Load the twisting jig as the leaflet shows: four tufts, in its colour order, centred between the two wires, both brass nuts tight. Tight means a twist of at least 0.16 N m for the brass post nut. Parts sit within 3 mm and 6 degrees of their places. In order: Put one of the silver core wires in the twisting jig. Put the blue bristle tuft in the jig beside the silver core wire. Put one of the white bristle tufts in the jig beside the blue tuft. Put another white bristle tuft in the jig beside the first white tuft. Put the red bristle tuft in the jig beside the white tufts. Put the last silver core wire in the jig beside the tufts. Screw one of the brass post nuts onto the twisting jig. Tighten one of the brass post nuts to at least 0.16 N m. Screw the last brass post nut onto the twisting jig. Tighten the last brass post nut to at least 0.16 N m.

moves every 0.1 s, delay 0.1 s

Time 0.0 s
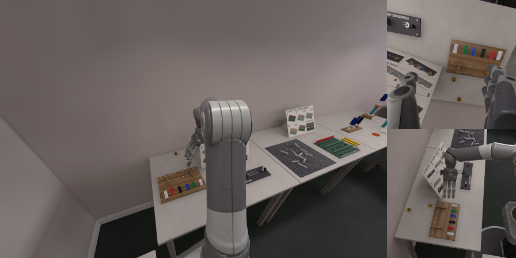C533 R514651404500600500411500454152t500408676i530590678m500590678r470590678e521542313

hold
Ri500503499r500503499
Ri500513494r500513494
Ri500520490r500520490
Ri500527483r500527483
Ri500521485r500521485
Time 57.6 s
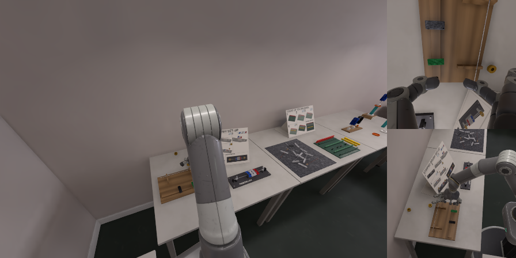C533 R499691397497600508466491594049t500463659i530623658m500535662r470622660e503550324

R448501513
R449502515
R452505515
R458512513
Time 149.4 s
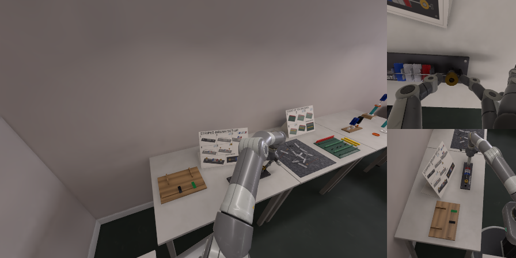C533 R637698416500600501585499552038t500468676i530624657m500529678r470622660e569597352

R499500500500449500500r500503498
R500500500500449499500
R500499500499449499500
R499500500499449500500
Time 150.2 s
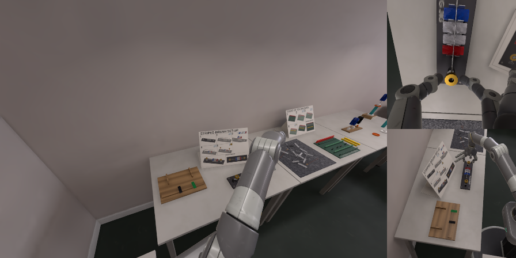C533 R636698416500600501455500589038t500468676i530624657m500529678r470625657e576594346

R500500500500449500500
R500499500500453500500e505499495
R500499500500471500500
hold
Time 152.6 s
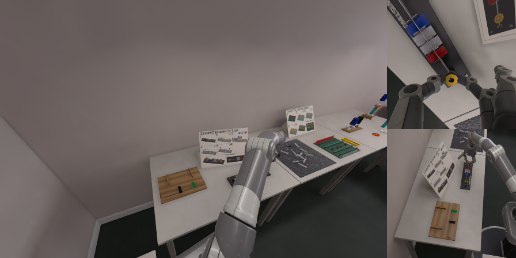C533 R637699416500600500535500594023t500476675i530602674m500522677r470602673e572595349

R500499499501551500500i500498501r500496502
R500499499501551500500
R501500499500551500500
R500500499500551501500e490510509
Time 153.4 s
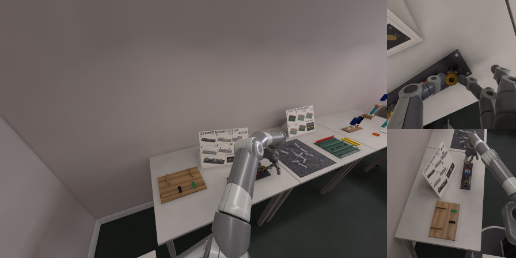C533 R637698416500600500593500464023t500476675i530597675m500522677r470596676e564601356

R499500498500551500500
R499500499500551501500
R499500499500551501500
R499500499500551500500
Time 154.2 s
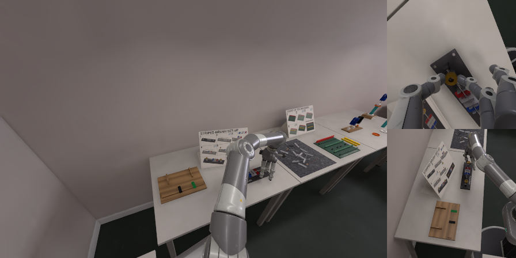C533 R637698416501600500454500411023t500475676i530594676m500522677r470596676e556609361

R499500499500529500500
R499500500500510500500
hold
hold
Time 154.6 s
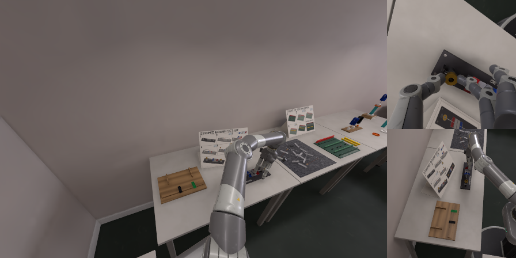C533 R637699416501600500432500427023t500475676i530594676m500522677r470596676e556611361

R499500499501498500500t500508497m500490496
Rt500503499m500496499
R499500499500497500500t500499500m500501500
R500500500500492500500t500498500m500502500
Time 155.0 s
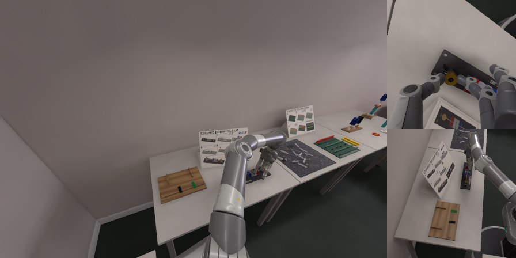C533 R637698416500600501433501425025t500473676i530594676m500522677r470596676e556610361

R500500500500476500500t500498500m500504500
R500500500500459500500t500497500m500504500
R500499500500451500500t500496500i500514493m500505501r500514492e504492496
R500499499500449499500t500496500i500520489r500517490
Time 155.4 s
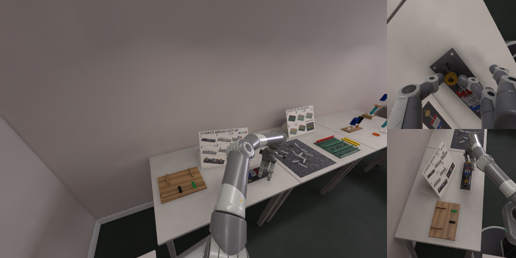C533 R637699416500600501482501402033t500470676i530597675m500527678r470598675e558608360

R500499500500449499500t500498500r500516490
R500499500499450500500i500515490r500516489
R500500500499450500500i500512491m500501500r500513490
R501500500500450500500i500509493
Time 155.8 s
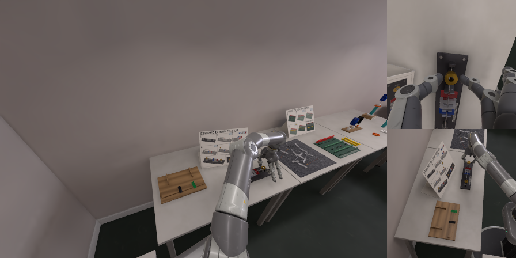C533 R637699416501600500556500417037t500468676i530620661m500529678r470621660e560604358

R500500500500450500500r500503497
R500499500500451500500i500502498r500505496
R500500500500451500500
R500499500500450500500i500501499r500503497
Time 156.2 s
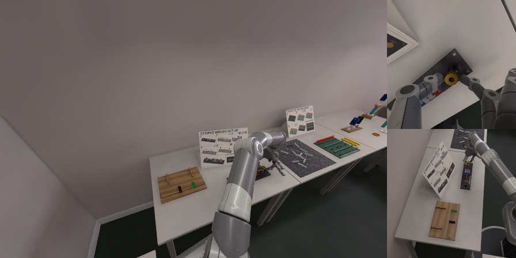C533 R637699416500600500598500480038t500468676i530622659m500529678r470624658e564600355

R500499500500450500500i500504497
R500500500500450500500
R499500500500450500500i500502498
R500500500500450499500
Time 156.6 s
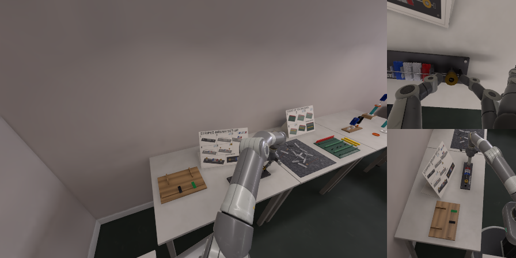C533 R637699416500600501588499547038t500468676i530625657m500529678r470625657e567598353

R499500500499451499500
R500499500499451500500
R500499500500450500500
R500500499500450500500e506497495
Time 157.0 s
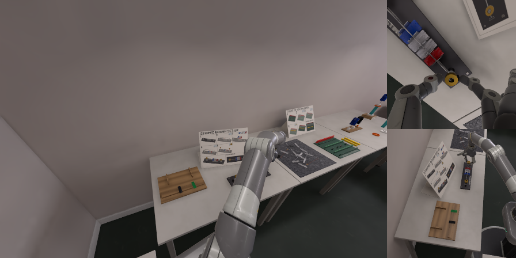C533 R637699416501600501521499598038t500468676i530625656m500529678r470625657e572595349

R499500500499450500500
R499500501499450500500
R500500500500451500500
R500499499500451500500
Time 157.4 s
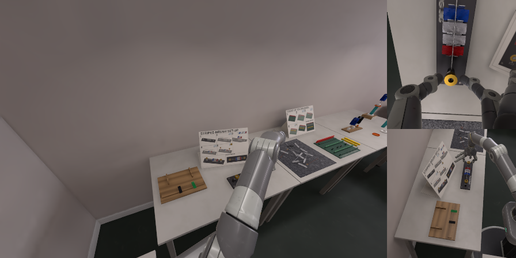C533 R636699416500600500447500585038t500468676i530625656m500529678r470625657e575594346

R500499499500450500500
R500500500500450499500
R500500500500450499500
R499500500500454500500
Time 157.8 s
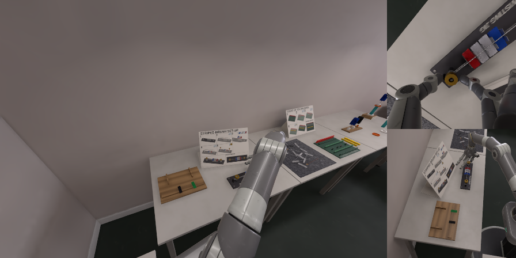C533 R636698416501600501403501522038t500468676i530625656m500529678r470625657e579593343

R500500500500472500500
hold
hold
hold
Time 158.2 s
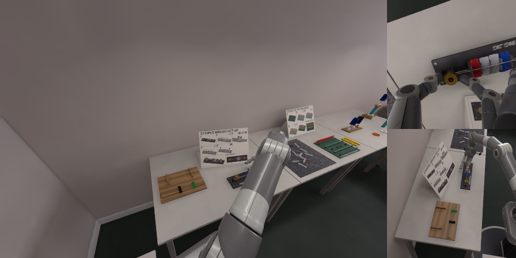C533 R636698416501600501400501498038t500468676i530625656m500529678r470625657e581593342

Rt500509500m500491500
Rt500513500m500488500
Rt500509500m500492500
R500500499500501500500t500505498i500497502m500492497r500498502
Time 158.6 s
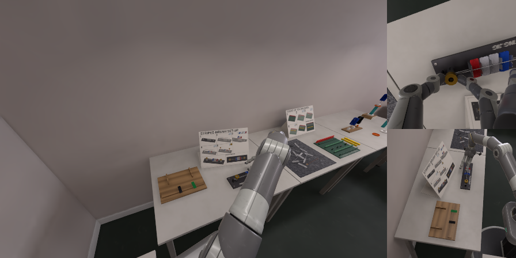C533 R637698416501600501400501498025t500474677i530625656m500523679r470625657e580593342

Rt500513494i500493506m500479490r500493506
R499500500499502500500t500521490i500493506m500467483r500493506
R500500500500503500500t500523490i500492506m500467484r500492506
R500499500500506500500t500524490i500492506m500466484r500492506
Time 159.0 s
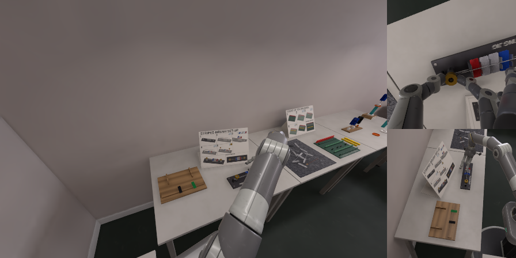C533 R637699416501600500400501501022t500476675i530617663m500521677r470617663e580593342

R499499500500523500500i500492506r500492506
R499499500500541500500i500492505r500492505
R499499500500548500500i500492505r500492505
R500499500501549500500i500492505r500492505
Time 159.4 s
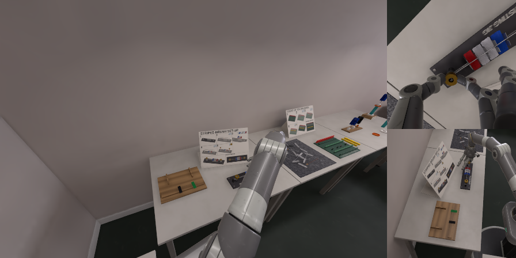C533 R637699416501600500414500551022t500476675i530607670m500521677r470607670e578594344

R500499500501549500500i500492505r500492505
R500499500500550500500i500492504r500493504
R500499500500550500500
R500499500500549500500
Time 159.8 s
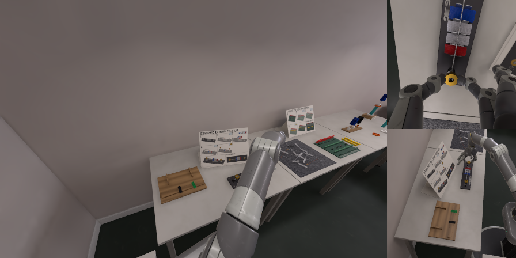C533 R637699416501600500474500597022t500476675i530598675m500521677r470599675e574595347

R500499499500549500500i500497501r500498501
R500499499501549500500
R500499499501549500500
R500498499500549500500
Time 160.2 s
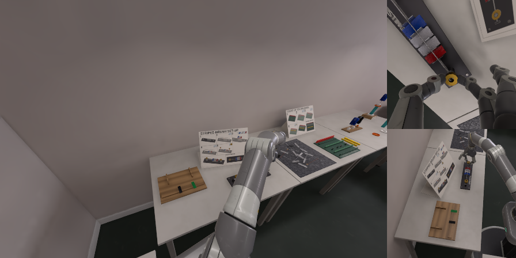C533 R637699416501600501548499588022t500476675i530595676m500521678r470598676e571596350

R500499500500549501500
R500499500500549500500
R500498499500549500500e489506508
R500499499500549500500
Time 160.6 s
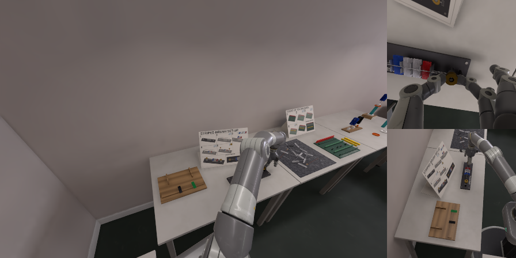C533 R637699416500600500592500539022t500476675i530595676m500521678r470597676e568598352

R500499499501549500500
R500499499501549500500
R500498499500550500500
R500498499500548500500
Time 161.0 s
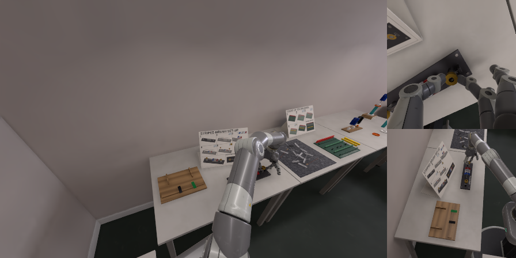C533 R637699416500600500590500456022t500476675i530595676m500521678r470597676e563601356

R500498499500540500500
R499498499500532500500
R500498499500528500500
R500498499500526500500
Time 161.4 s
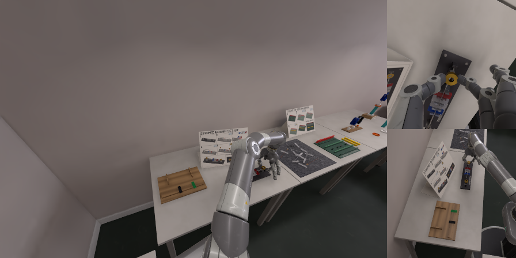C533 R637699416500600500554500416022t500476675i530595676m500521678r470597676e561604358

R500498499500524500500
R500498499501521500500
R500498499501516500500
R500498499500511500500
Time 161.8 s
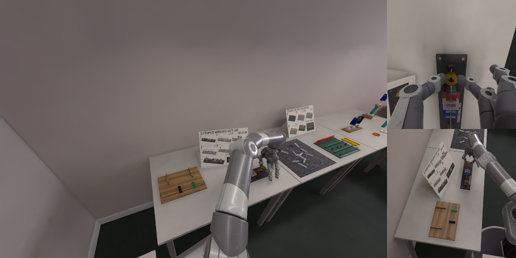C533 R637699416501600500526500403022t500476675i530595676m500521678r470597676e559605359

R500499499500508500500
R500499499500508500500
R500499500500498500500
R500500500
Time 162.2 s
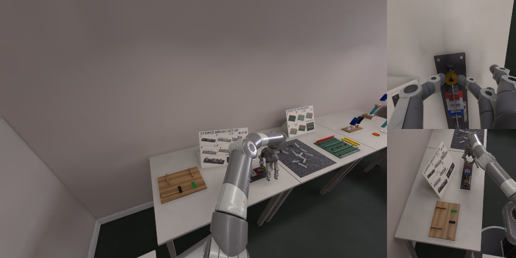C533 R637699416501600500519500402023t500475676i530595676m500522678r470597676e559605359

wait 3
Rt500513495m500479492
Rt500501500m500498500
Rt500499500m500501500
Rt500498500m500502500
Rt500497500m500503500
Rt500493500i500507497m500507500r500506497
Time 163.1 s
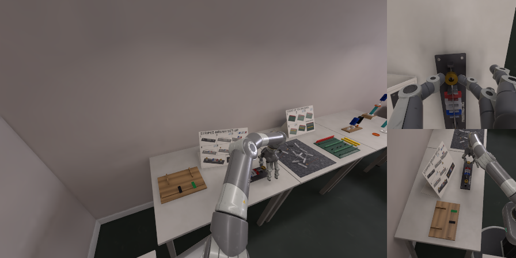C533 R637699416501600500523500403028t500473676i530595676m500524678r470597676e559605359

Rt500484500i500518490m500515500r500515491
Rt500478500i500520488m500521500r500516490
Rt500475500i500518488m500525500r500515490
Rt500483500i500512491r500513490
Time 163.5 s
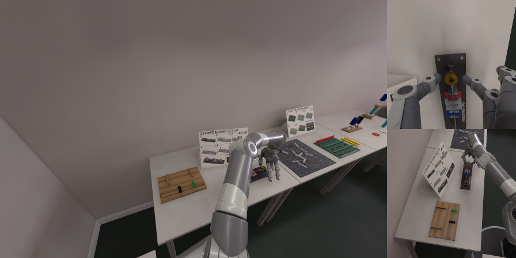C533 R637699416501600500522500403062t500456676i530613666m500542679r470612667e559605359

Ri500508493m500510499r500510492
Ri500505496
Rr500505496
Ri500502499
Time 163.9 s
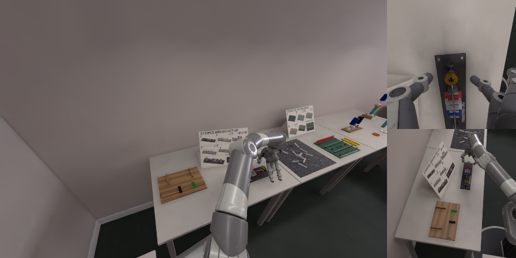C533 R637699416501600500522500403089t500443676i530624658m500555678r470623659e559605359

R500494500
R500482500
R497470499500499500500
R492461497500498500500i500501499
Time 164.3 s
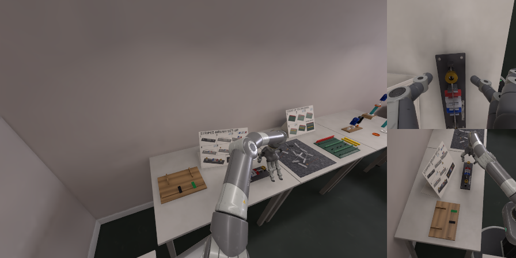C533 R637693416501600500523500403089t500443676i530624658m500556678r470623658e558601358

R485457494500497500500
R475459491500496501500
R466465488499495501500
R460472486499496501500
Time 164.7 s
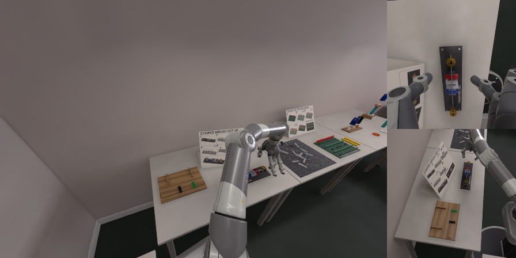C533 R630678413501600501527501404089t500443676i530623658m500556678r470623658e551590356

R459478486499496501500
R463482487499496501500
R471487489
R482492493498499500500
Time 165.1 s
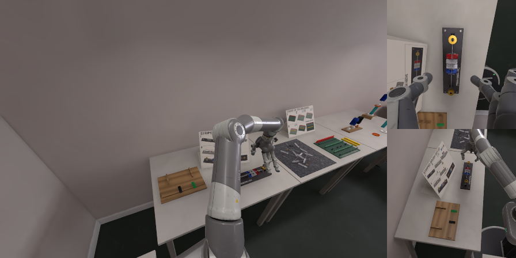C533 R612666407500600502533501406089t500443676i530623658m500556678r470623658e533572350

R491497497
R497499500499499501500
hold
hold
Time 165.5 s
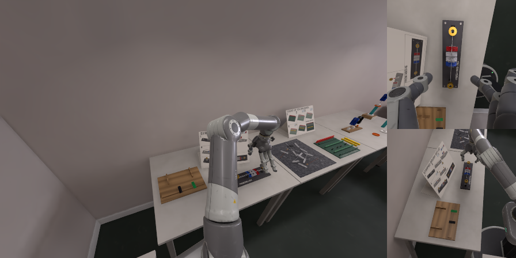C533 R608665405500600500534500406089t500443676i530623658m500556678r470623658e531571349

R499500500500500500500
hold
hold
hold
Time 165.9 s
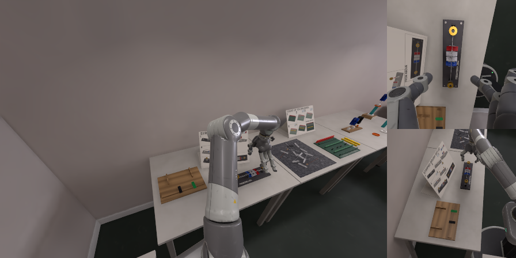C533 R608665406500600500534500406089t500443676i530623658m500556678r470623658e531571349

hold
hold
hold
hold
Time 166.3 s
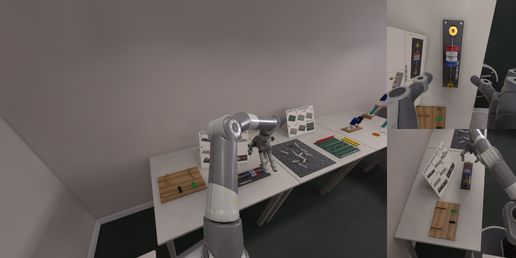C533 R608665406500600500534500406089t500443676i530623658m500556678r470623658e531571349

hold
hold
hold
hold
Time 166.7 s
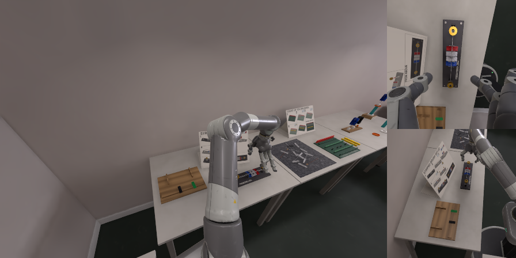C533 R608665406500600500534500406089t500443676i530623658m500556678r470623658e531571349

done
